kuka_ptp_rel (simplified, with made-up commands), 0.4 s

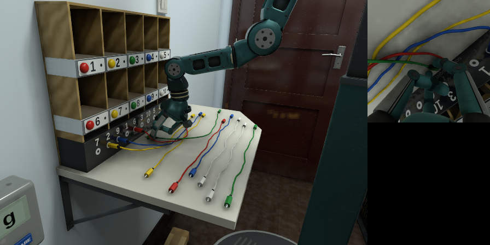R joints -31 9 67 -1 -85 -9, 410 214 11, 39 34 -86, 65 56 52, 29, tips 0 29 107, 16 9 153, -17 10 153. Torso joints 819. Base. Camera -150 751 353, 60 -72 -35, -76 -65 4

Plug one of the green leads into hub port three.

PTP_REL {A1 -0.01, A2 -0.11, A3 0.40, A4 0.01, A5 -0.21, A6 0.01}
GRIP(30.7)
SET_index({index_x 2.0, index_y 1.4, index_z -2.7})
SET_middle({middle_x 0.4, middle_y 0.0, middle_z -1.2})
